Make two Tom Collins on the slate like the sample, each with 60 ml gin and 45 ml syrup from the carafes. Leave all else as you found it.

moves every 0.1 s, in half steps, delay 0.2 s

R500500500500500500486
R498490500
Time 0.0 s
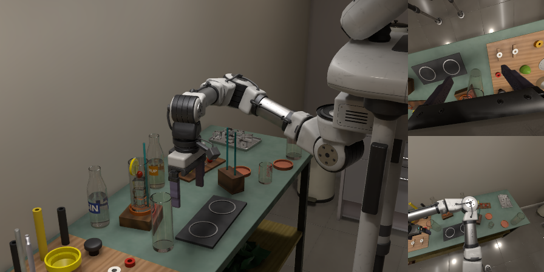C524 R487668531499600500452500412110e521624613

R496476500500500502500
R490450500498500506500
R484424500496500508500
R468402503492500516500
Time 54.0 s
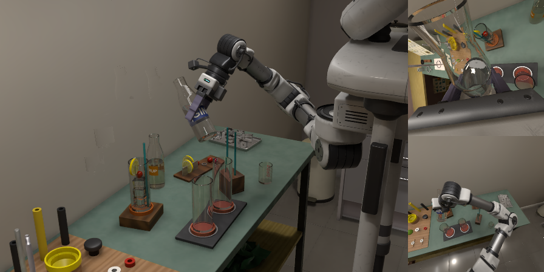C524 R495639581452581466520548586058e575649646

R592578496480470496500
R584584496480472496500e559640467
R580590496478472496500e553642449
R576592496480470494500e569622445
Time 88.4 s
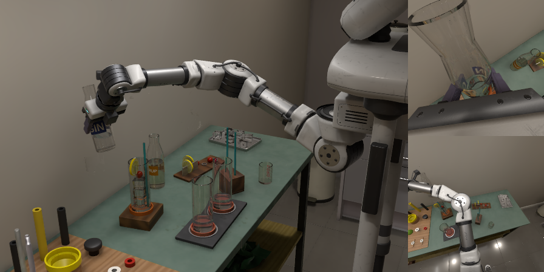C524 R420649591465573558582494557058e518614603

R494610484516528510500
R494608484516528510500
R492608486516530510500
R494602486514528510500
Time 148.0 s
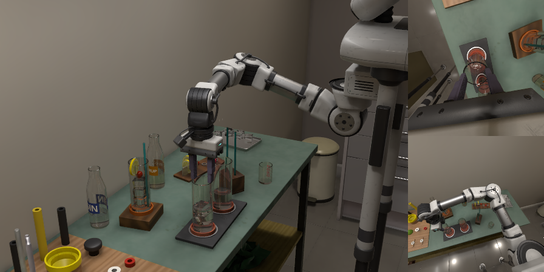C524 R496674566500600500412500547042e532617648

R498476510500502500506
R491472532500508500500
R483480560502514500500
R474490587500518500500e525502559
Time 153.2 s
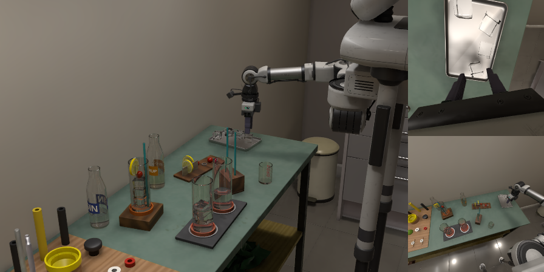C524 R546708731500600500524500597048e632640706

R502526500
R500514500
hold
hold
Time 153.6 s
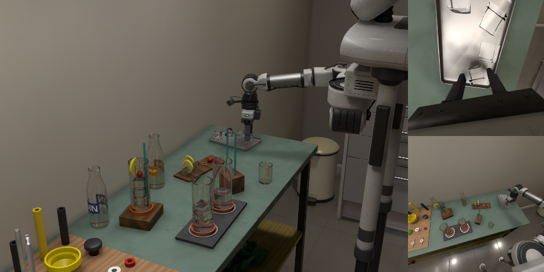C524 R546714731500600500524500597048e632643707

R500500500500500500477
hold
hold
hold
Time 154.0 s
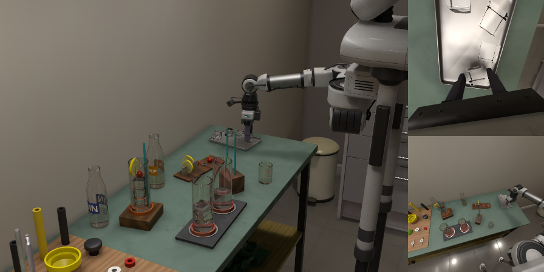C524 R546714731500600500524500597048e631643707

hold
hold
hold
hold
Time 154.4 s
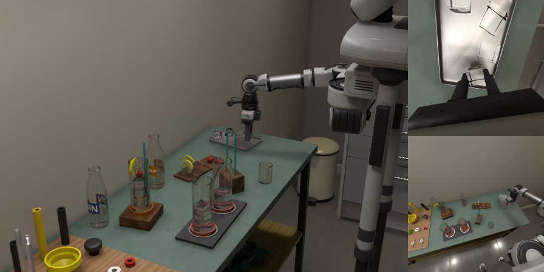C524 R546714731500600500524500597033e631643707

R500484500500500500490
R500468500
R498448498
R494434490
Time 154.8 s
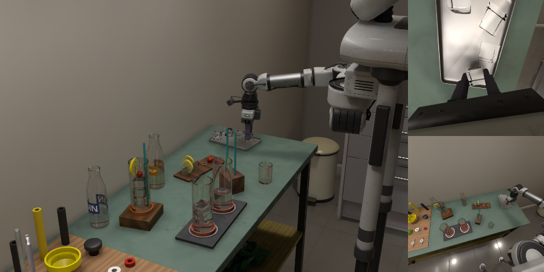C524 R546711731500600500524500597033e632641706

R481430468500502498500
R465430445
R453432429500504500500
R450432423498504500500
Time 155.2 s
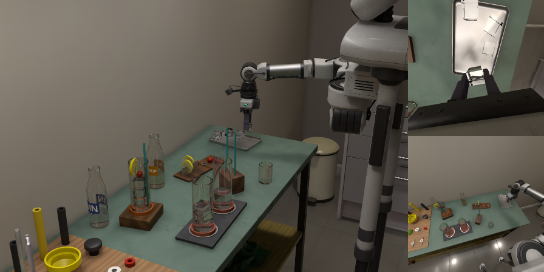C524 R542698725500600500525500597033e630633706

R450432421498504500500
R450434421500504500500
R450434419500504500500e452468497
R450432421498504500500
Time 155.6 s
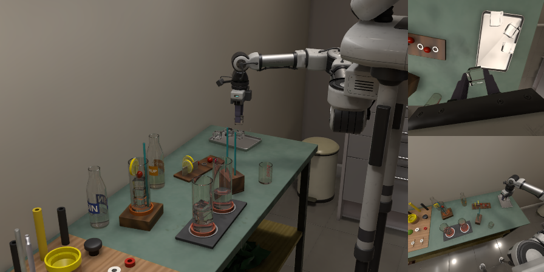C524 R532684709500600500528500596033e621625706

R450436419498504500500
R450440417500504500500
R450448411500504500500
R450456405500504500500
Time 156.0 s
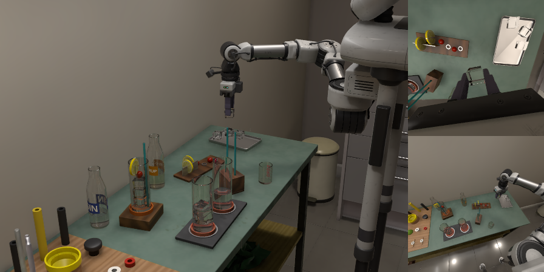C524 R521670692500600500531500595033e610618704

R452468401498504500500e426500492
R454474399498504500500e422510492
R456486397498504500500
R458492395500504500500
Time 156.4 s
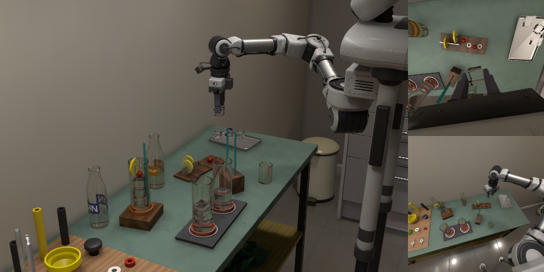C524 R511663672500600500534500594033e596615702

R460498391500504500500e423486470
R460498391500506500500e415512474
R462500391e413516470
R466500391498504500500e419502460
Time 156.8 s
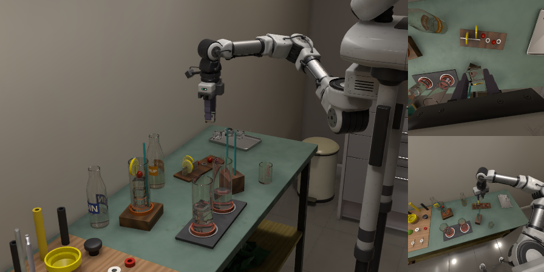C524 R502662651500600500537500593033e579614696

R470500391500504500500e425488452
R470500389500504500500
R472500387500504500500e421504444
R474502387498504500500e419520444
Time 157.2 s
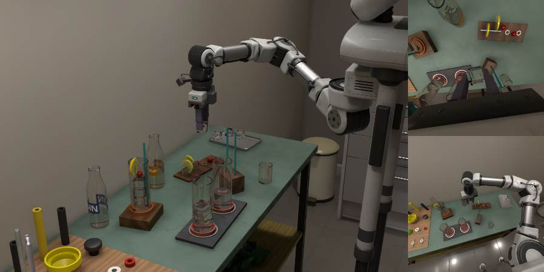C524 R496662628500600500540500592033e563613687

R480502388498504500500e425514438
R486502388500504500500e435498433
R492506386500506500500e443492429
R498508386e447494427
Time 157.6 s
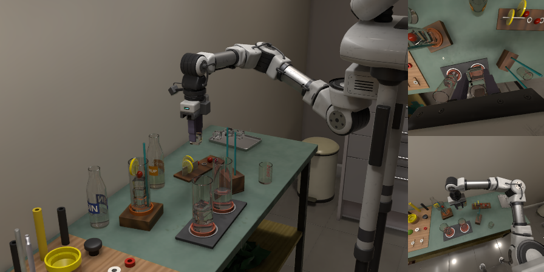C524 R491662608500600500542500591033e551615677

R506510386500504500500e453496427
R514512388500504500500
R520514394500504500500
R522514406500504500500e465514441
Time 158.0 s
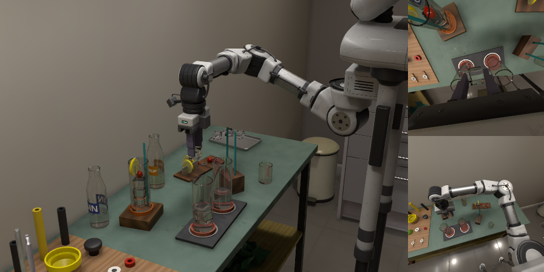C524 R492664582500600500546499589033e538614658

R517510430e469528457
R511508456498502500500e479526474
R506504480e490512488
hold
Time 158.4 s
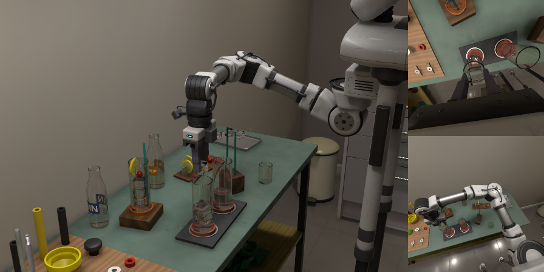C524 R495667567500600500547500588033e532616649

hold
hold
hold
R500500500
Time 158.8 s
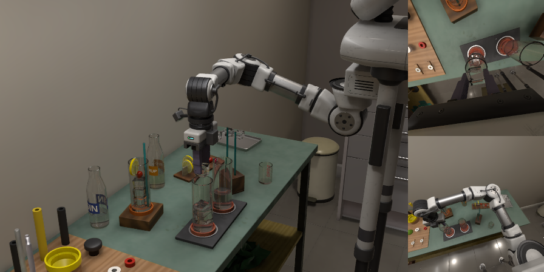C524 R496667566500600500548500588033e531618648

R500504500
R498512500
R498520502
R498526502
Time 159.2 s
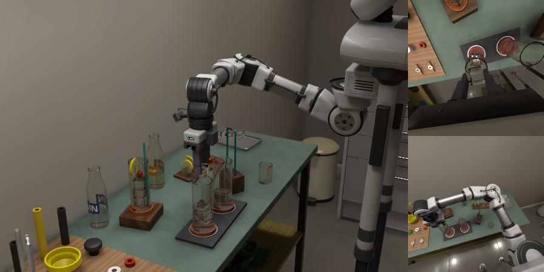C524 R496668566500600500548500588033e531618648

R500526502
R500524500
R500516500500500500510
R500508500500500500509
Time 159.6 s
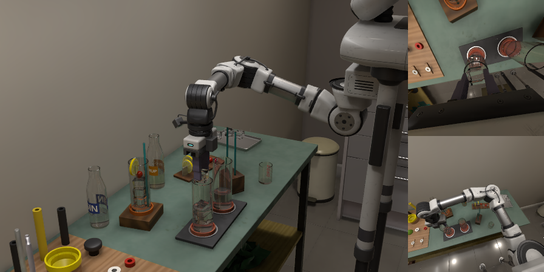C524 R496673566500600500548500588033e530620649

hold
hold
hold
hold
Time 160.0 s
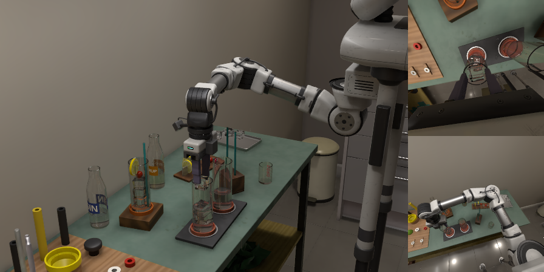C524 R496674566500600500548500588042e530621649

hold
hold
hold
hold
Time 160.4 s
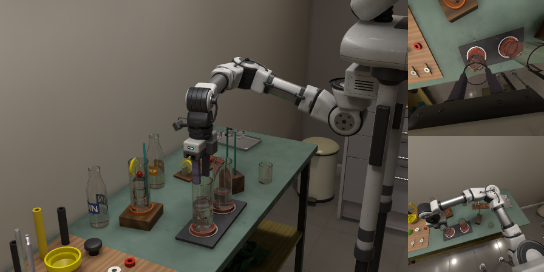C524 R496674566500600500548500588042e530621649

hold
R500498500
R500486502
R502474510500498500506
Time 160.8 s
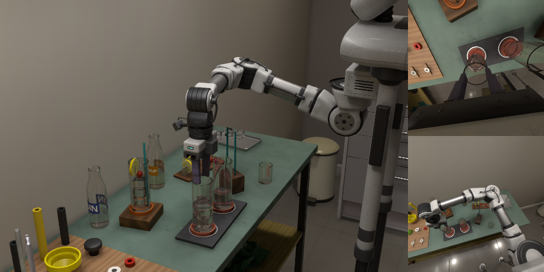C524 R496674566500600500548500588042e530621649

R503470538500490500500
R507476570500482500500
R510482598500476500500
R512488612500472500500
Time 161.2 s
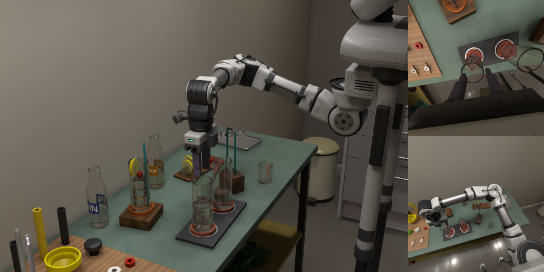C524 R496669573500600500542500591048e534619655

R512490618500470500500
R512490618500470500500e556520587
R512490618500472500500e560522581
R512492618500472500500e562524575
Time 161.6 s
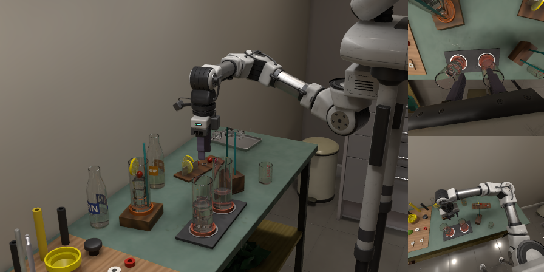C524 R499666597500600500522500597048e544621673

R512492618502470500500
R512494618502470502500e575504564
R512496618500470502500e583486556
R512496618500470500500e581496552
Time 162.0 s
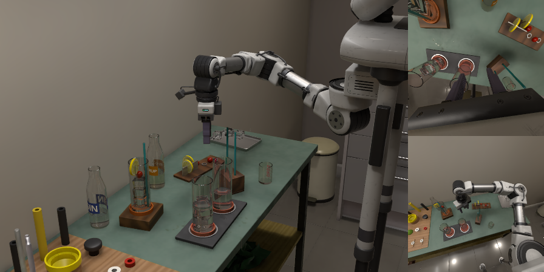C524 R501665621500600500502500600048e558625688

R512496616500470500500e577498544
R512498618502470500500e575492536
R512500618502470500500e575498534
R512502618500470500500e565510529
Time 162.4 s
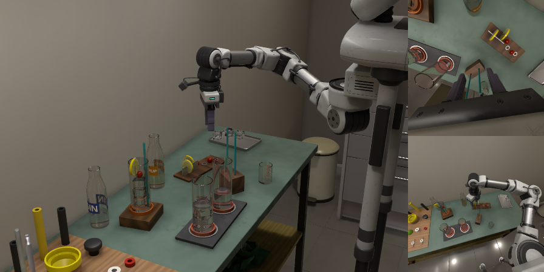C524 R504664645500600500481500598048e575623698

R512508618500470500500e566498521
R512512618502470502500e562496517
R512516616502470502500
R512524616500470500500
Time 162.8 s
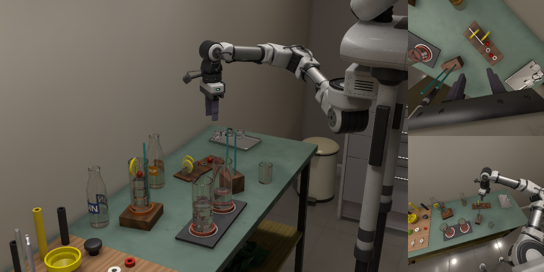C524 R507665669500600500461500592048e588623703

R510532614500470500500
R510538612502470502500
R510542610502470502500
R512548608502470500500
